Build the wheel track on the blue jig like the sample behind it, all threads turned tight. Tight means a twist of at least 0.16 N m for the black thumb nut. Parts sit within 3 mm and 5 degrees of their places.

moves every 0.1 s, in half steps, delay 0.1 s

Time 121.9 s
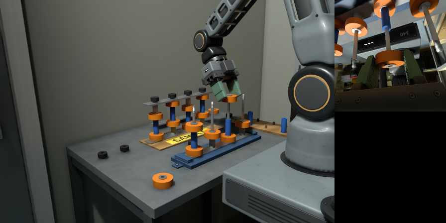C515 R546544452528584454586500551046e572454417

hold
hold
hold
R500510500
R500524500
R500538500
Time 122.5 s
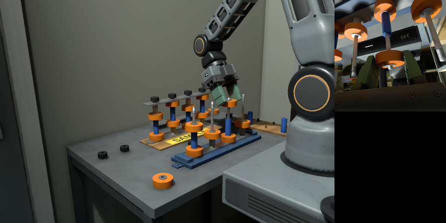C515 R546547452528584454586500551046e571455419

R500544500
R500536500
R500524500500500500510
R500510500
hold
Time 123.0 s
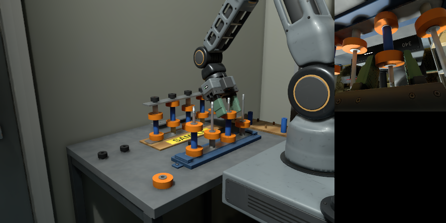C515 R546556452528584453586500551046e568457424

hold
hold
hold
hold
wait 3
R500484500
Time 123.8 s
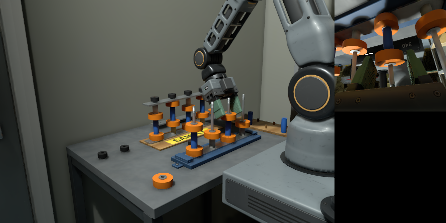C515 R546556452528584453586500551056e568457424

R500464500500500500472
R501434502
R505412506
R513400521
R523408534
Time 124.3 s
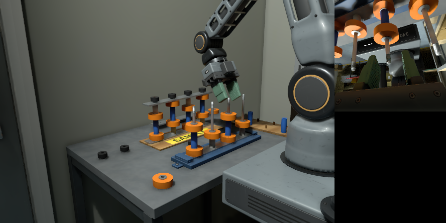C515 R546541453528584454586500551037e572454418

R537440557
R548472575
R556508586
R558532586
R558550586
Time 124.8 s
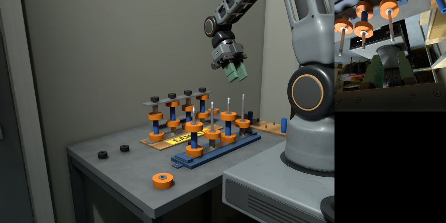C515 R557532470527584453586500551028e575455421

R554558583
R553562581
R554566579
R549568573
R544568563
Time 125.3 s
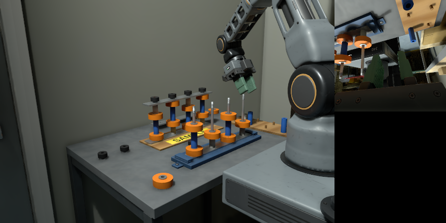C515 R571547491527584453586500551028e575464440

R530560545
R515544525
R505524510
hold
hold
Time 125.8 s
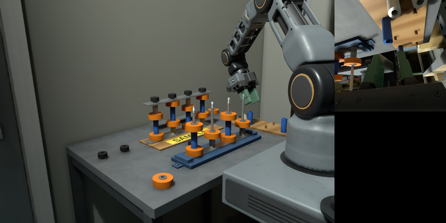C515 R576558500528584453586500551028e576473452

R500500500
R500504500
R499514502
R499528502
R499544502
R500554500
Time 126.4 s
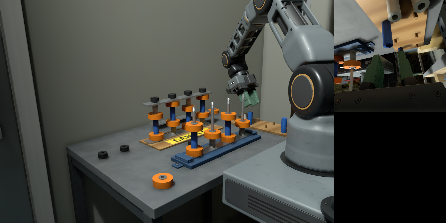C515 R576561500528584453586500551028e576474453

R499546502
R500530500
R500512500
hold
R500500500
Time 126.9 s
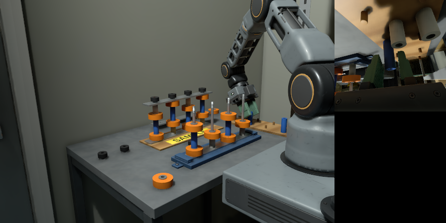C515 R576570500528584453586500551028e575478457

R500500500500500500471
hold
hold
hold
hold
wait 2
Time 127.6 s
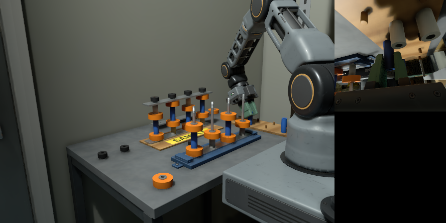C515 R576570500528584453586500551016e575478457

hold
R500486500
R499468498
R493450488500498500500
R485440475500496500500
R475430459500492500500
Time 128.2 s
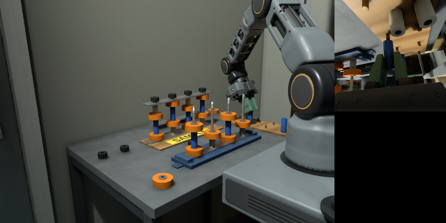C515 R576566500528584453586500551016e576475454

R465422443500490500500
R461420434500490500500
R460422432498490499500
R460426432498488499500
R458430431498488499500
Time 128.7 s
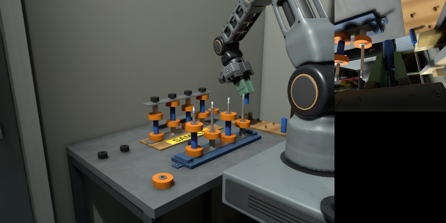C515 R567545484532584457581500559016e574461436

R458436431500490500500
R463450437499492502500
R473478456498496501500
R484500476
R492508491498500499500
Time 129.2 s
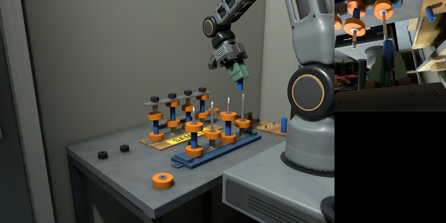C515 R558531468535585460576500565016e575454420

hold
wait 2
R500500500
hold
hold
R508500494
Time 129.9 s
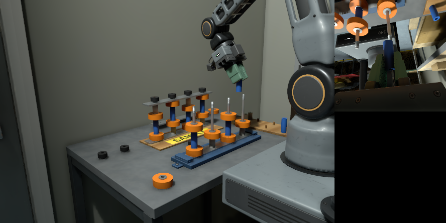C515 R557532467535584459576500565016e575454419

R514502488
R517504486
R513504491
R507506496
R502508499
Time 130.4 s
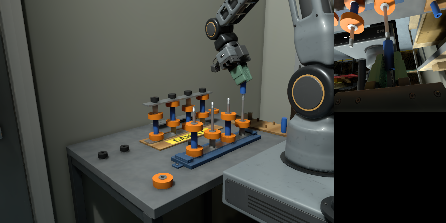C515 R560533465535584459576500565016e576453417

R500512500
R500516500
R500528500
R500536500
R500526500
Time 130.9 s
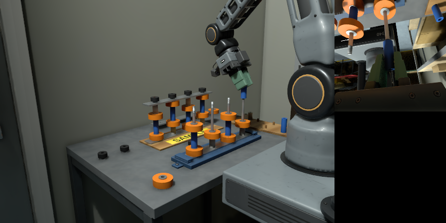C515 R560538464535584459576500565016e576454419

R500510500
hold
hold
R500516500
R500536500
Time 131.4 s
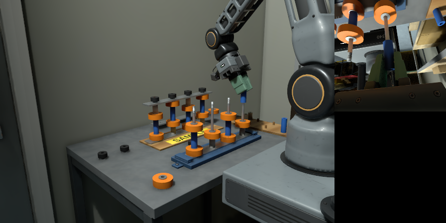C515 R560540465535584459576500565016e575454420

R500556500
R500566500
R500554500
R500536500502500501511
hold
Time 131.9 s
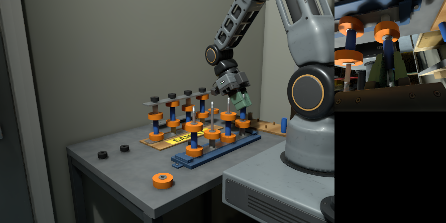C515 R560553464535584459576500565016e572457427

hold
R500500500
hold
hold
hold
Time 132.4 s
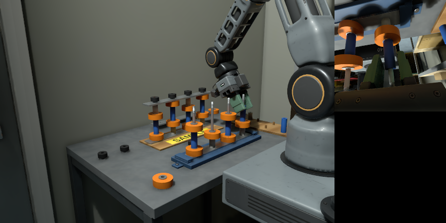C515 R560555464535584459576500565027e571458428

hold
R500484500
R500466500
R500438500
R500416500
R499402502
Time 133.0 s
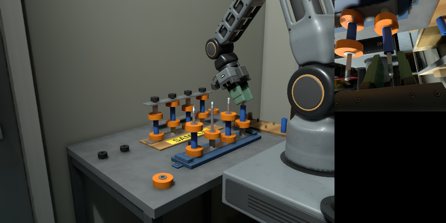C515 R560546464535584459576500565027e573456424

R504404501
R517426505
R535456508
R558498515
R571534519
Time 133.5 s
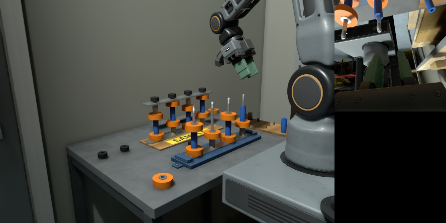C515 R565528466535585460576500565027e578453415

R579558522
R577568521
R576574519
R574576518
R570574519
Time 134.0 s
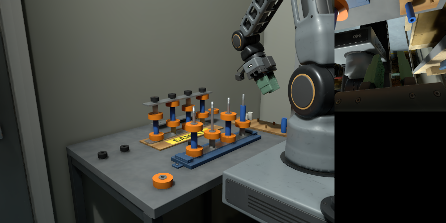C515 R585544471535584459576500565027e581454422

R566570518
R550554513
R533536508
R515516505
hold
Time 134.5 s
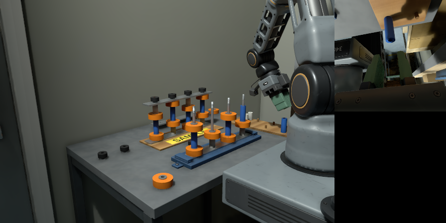C515 R598557475535584459576500565027e584458432

hold
hold
hold
R499514502
R499530504
R501546504
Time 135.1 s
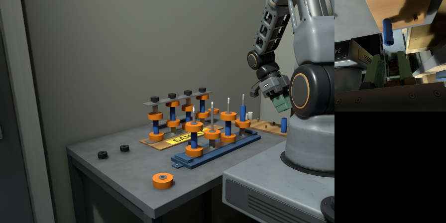C515 R598560475535584459576500565027e584459433

R501552502
R500544500
R500528500
R500514500
hold
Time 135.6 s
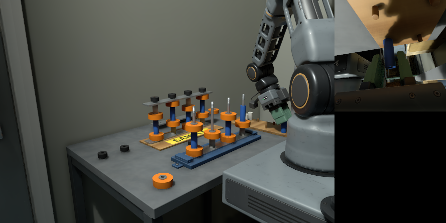C515 R598570476535584459576500565027e584463441

hold
R498500499500500500473
hold
R500500500
hold
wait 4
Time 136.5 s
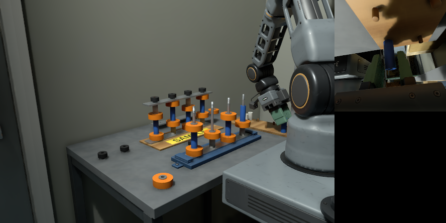C515 R598570476535584459576500565023e584464441

hold
hold
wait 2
R500484500
R498464499
R483438493
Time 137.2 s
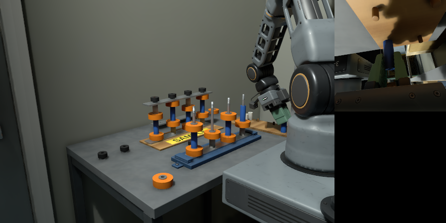C515 R598570476535584459576500565016e584463441

R467422484
R445420473
R429426466
R417434463
R413440461
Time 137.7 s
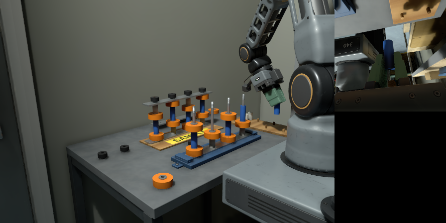C515 R588551471535584460576499565016e581456426

R412444459
R410446458
R406450457
R408452458
R406456457
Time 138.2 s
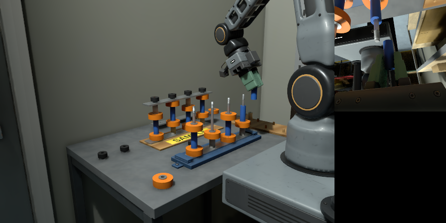C515 R565536459536584460575499566016e579452413

R404458457
R401464455
R401474455
R408496458
R421516464
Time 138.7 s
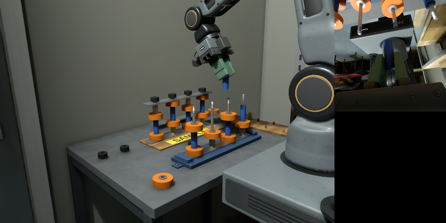C515 R540526448536584460575499566016e575452410

R450532479
R476534491
R492524498
hold
hold
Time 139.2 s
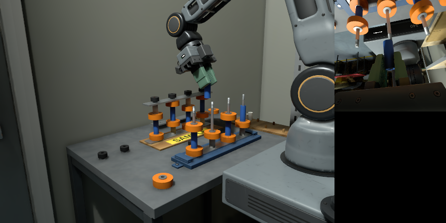C515 R529531442535584459576500565016e569453412

hold
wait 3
R506502493
R514502489
R516504488
R513504491
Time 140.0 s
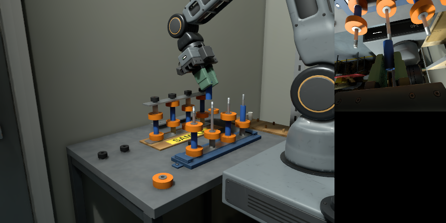C515 R530532441535584459576500565016e570453411

R508506494
R503508497
R500512500
R500516500
R500528500
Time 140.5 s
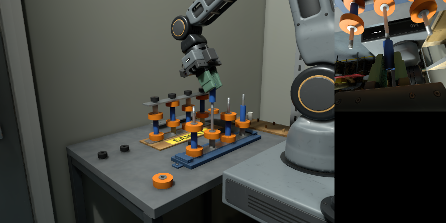C515 R532534440535584459576500565016e571453411

R500536500
R500526500
R500510500
hold
hold
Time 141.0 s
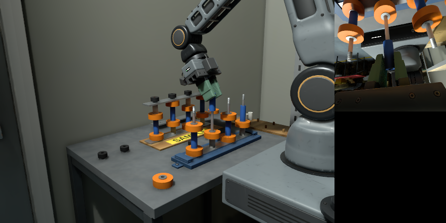C515 R532540440535584459576500565016e569454413

R500516500
R500536500
R500558500
R500566500
R500556500
